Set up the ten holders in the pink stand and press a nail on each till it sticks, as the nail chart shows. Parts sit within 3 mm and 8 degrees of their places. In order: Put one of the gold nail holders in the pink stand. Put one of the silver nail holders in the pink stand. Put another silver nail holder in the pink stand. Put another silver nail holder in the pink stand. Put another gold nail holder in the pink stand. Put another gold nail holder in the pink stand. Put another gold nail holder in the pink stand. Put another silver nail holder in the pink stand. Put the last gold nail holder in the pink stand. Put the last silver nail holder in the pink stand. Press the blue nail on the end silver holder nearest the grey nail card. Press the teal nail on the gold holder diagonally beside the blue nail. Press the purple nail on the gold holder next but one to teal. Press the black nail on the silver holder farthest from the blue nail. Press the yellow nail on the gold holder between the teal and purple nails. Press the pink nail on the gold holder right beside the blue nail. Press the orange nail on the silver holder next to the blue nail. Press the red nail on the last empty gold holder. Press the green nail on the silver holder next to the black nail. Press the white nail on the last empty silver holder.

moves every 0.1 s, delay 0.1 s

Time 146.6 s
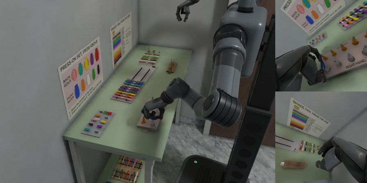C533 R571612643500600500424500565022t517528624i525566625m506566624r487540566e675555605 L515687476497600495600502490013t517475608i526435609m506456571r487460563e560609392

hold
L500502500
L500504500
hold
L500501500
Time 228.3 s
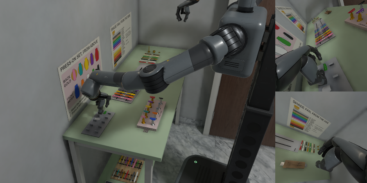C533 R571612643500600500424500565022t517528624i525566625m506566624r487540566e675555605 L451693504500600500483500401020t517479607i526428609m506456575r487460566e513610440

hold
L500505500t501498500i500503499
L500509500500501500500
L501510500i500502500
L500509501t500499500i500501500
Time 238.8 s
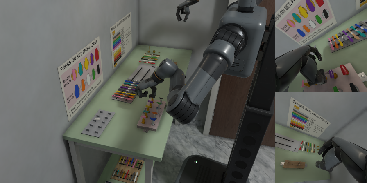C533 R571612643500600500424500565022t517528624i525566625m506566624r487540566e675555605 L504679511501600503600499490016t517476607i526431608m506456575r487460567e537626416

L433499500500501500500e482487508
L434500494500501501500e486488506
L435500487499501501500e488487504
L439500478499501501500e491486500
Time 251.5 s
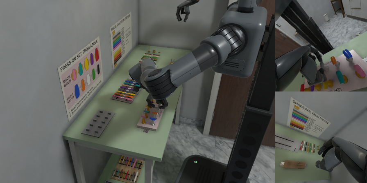C533 R571612643500600500424500565022t517528624i525566625m506566624r487540566e675555605 L523687500500600500401500511011t517473608i526436609m506456571r487460563e518608427

Lt499503500i500497500
Lt500503500i500496500m500500501r500500501
Lm500500502
L500498500r500500501
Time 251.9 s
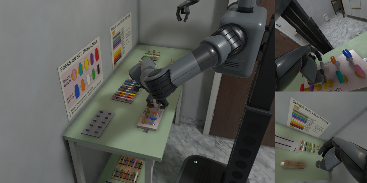C533 R571612643500600500424500565022t517528624i525566625m506566624r487540566e675555605 L523688500500600500401500511016t517476607i526432609m506456571r487460564e518608427

L500490500t500501500e498493499
L500481500r500500501e497487497
L500475500m500500501
L500472499r500500502
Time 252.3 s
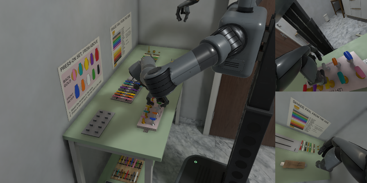C533 R571612643500600500424500565022t517528624i525566625m506566624r487540566e675555605 L523683500500600500401500511018t517477607i526430609m506456573r487460565e517605426

L499471498m500500501
L498472495m500500501
L495475490499499499500
L493478483500497499500
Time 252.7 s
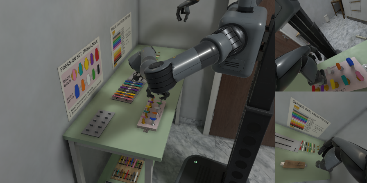C533 R571612643500600500424500565022t517528624i525566625m506566624r487540566e675555605 L522671499500600500401500511018t517478607i526430609m506456574r487460567e517599423

L490481476500489500500
L488483470500482500500
L486485466500478500500
L486487465500477500500
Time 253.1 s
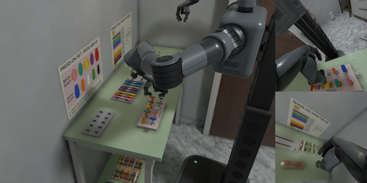C533 R571612643500600500424500565022t517528624i525566625m506566624r487540566e675555605 L518662489500600500400500495018t517478607i526430609m506456575r487460567e523589413

L486488465500477499500
L485489465500478499500
L484489464500478500500
L485489464499477500500
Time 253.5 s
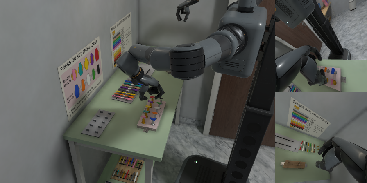C533 R571612643500600500424500565022t517528624i525566625m506566624r487540566e675555605 L512656474500600500408500461018t517478607i526430609m506456575r487460567e534574403

L486489465499478500500
L487490467500480500500
L489492474500483500500
L492494482500488500500
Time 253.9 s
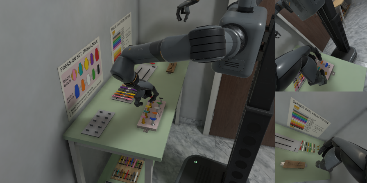C533 R571612643500600500424500565022t517528624i525566625m506566624r487540566e675555605 L505652458500600500426500433018t517478607i526430609m506456575r487460567e545560400

L496497491
hold
hold
hold
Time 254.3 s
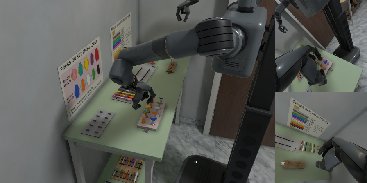C533 R571612643500600500424500565022t517528624i525566625m506566624r487540566e675555605 L503650454500600500433500426018t517478607i526430609m506456575r487460567e548557400

hold
hold
hold
L500500500500499500500
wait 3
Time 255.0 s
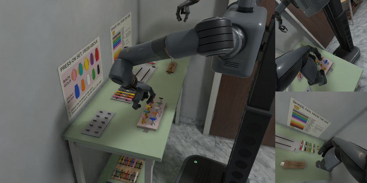C533 R571612643500600500424500565022t517528624i525566625m506566624r487540566e675555605 L503650454500600500434500425018t517478607i526430609m506456575r487460567e548557400

hold
hold
hold
hold
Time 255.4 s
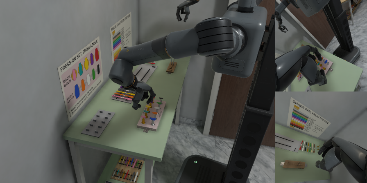C533 R571612643500600500424500565022t517528624i525566625m506566624r487540566e675555605 L503650454500600500434500425018t517478607i526430609m506456575r487460567e548557400

done
